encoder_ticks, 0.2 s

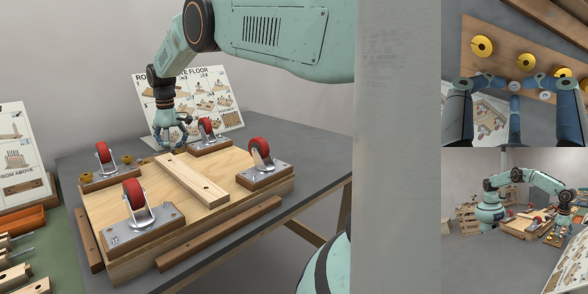R joints 2 66 42 0 64 -87, 670 -28 21, -1 0 -100, 9 100 -1, 31, tips 0 -24 133, 20 11 132, -20 12 133. Torso joints 277. Base. Camera -81 286 352, 76 -53 -39, -59 -81 -5
2073,2801,2526,2048,2781,1055,31,0,-24,133,20,11,132,-20,12,133,277,0,0,2048

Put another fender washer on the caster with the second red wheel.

2073,2803,2527,2049,2778,1055,31,0,-24,133,20,12,132,-21,13,133,277,0,0,2048
